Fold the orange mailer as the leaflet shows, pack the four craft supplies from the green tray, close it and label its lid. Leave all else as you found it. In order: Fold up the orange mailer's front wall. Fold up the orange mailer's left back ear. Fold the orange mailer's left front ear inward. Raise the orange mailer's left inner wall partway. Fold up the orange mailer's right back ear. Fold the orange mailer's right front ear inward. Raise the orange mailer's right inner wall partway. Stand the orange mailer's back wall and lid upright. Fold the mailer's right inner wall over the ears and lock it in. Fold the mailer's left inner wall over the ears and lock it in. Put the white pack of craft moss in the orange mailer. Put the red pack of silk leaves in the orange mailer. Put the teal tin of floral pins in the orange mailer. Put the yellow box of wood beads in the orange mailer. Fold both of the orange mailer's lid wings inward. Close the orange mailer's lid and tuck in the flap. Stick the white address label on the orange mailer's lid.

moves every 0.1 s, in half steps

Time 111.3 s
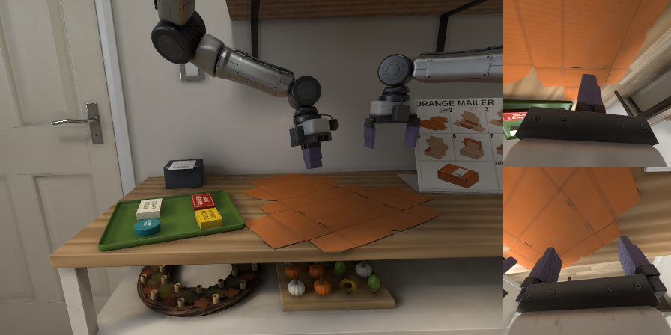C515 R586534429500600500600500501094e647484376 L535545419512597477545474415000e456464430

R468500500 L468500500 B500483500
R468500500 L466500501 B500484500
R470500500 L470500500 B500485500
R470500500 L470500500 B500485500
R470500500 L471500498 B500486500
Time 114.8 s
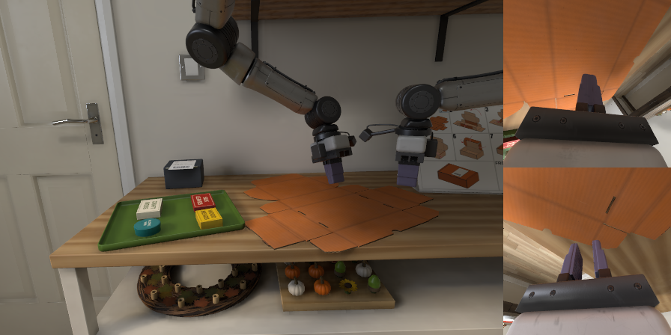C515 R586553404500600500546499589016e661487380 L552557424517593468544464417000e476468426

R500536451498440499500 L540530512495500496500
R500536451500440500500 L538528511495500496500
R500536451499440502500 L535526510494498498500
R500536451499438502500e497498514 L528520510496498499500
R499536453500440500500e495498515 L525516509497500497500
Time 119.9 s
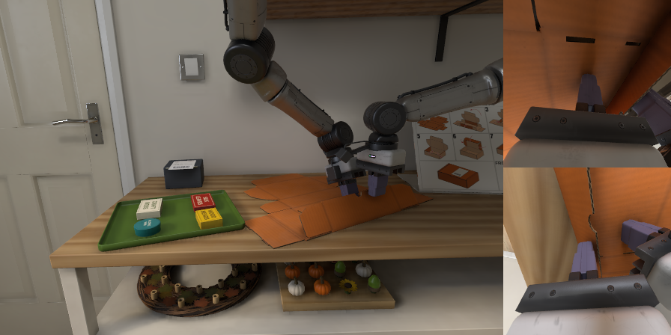C515 R573560411500600500453500588000e648485402 L564572428519591463543458420000e497477421

R524484455e530494487
R529494447
R529502447 L501512492
R521490463 L496498492
R507472486500502500540 L492482493500498500500
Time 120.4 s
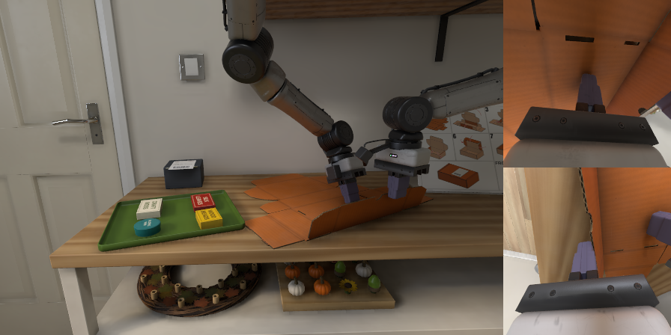C515 R579557400500600500453500588000e655484398 L564571428520591463543458420000e496477421

R498458506500512500540 L475464493501486504500
R490456518500526500540 L458452498503470510500
R485470531500542500540 L440464496504454514500
R480488538500554500540 L431482491505444517500
R482498540498560499540 L427496485505438517500e419488484
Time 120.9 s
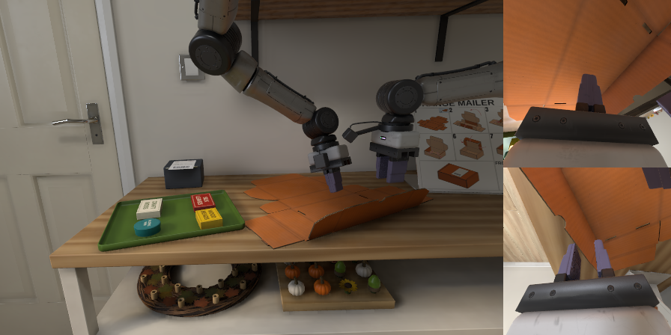C515 R576549407500600500485500599031e655484397 L550563426521594474572467439000e478472423

R481500542500562500540 L425498484504436518500
R480502544500562500535 L424498486504438518500
R479504541500562500500 L424498486506438519500
R480510540500562500500 L424500488506438519500
R482518538500562500500 L424500488506436519500
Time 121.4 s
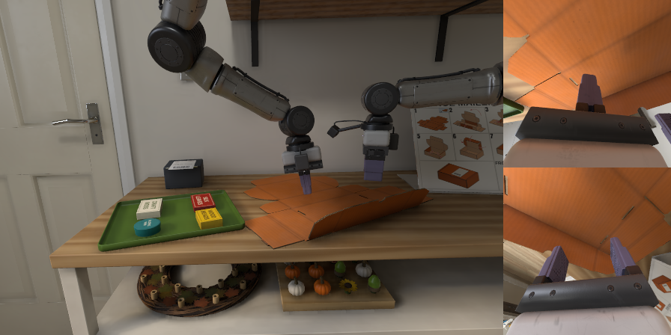C515 R570551418500600500541500591071e648489394 L530562423515598489598483488000e459471415

R482526532500560500500 L424498486506438519500
R484532528501560498500 L422498486506438519500e446498456
R485538524501560498500 L422498486506438519500e449496457
R486542521502558501500 L422502486505440517500e455496454
R488548517502550501500 L424518486504456512500e461496459
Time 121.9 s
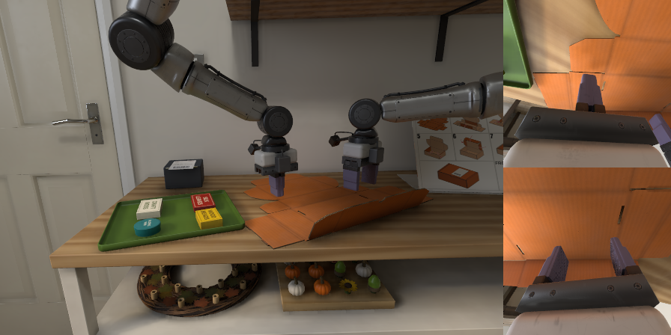C515 R566560425500600500582500557071e638495388 L510562419502600499591498540000e445471402

R488552515500538500500 L428536488502476507500
R492550512500520500500 L449546495501490504500
R497544508 L473546499
R501534503 L491538501
R500526500e492498506 L496526501
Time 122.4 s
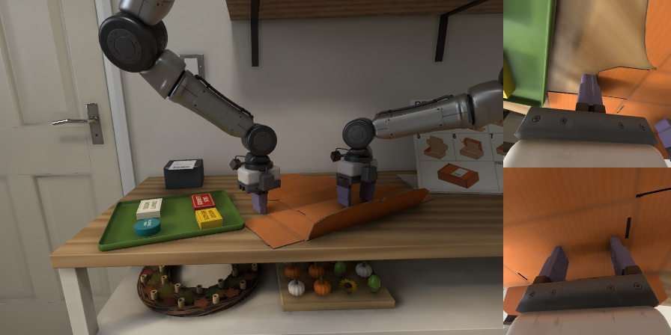C515 R565572427500600500589500546071e630497387 L501572418500600500588500547000e442472397

R498520499 L496514501
R501516503 L498508499
R502518501 L498510499
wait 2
L504506501
L509504503
L514502507
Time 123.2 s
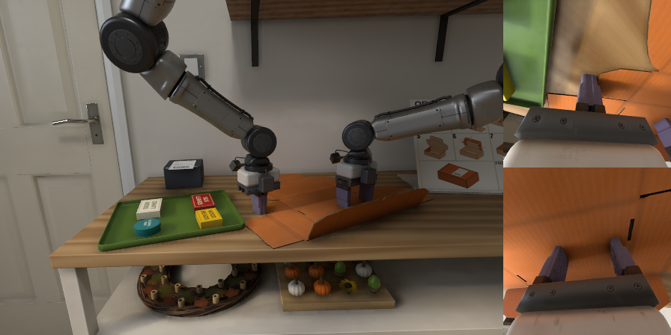C515 R565572427500600500589500546071e630496387 L501573418499600500588501547000e443473397

L518502508501500498500
L516502508
L511498506
L511492506
L513482507
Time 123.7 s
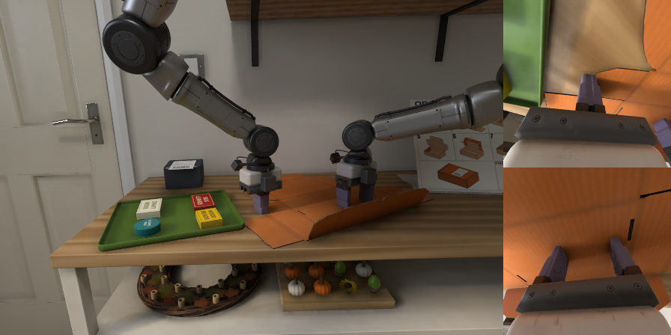C515 R565572427500600500589500546071e630496387 L502573418499600499588501547000e444473398

L516468508
L522460510e493484514
L528456512
L535458516
L545462522
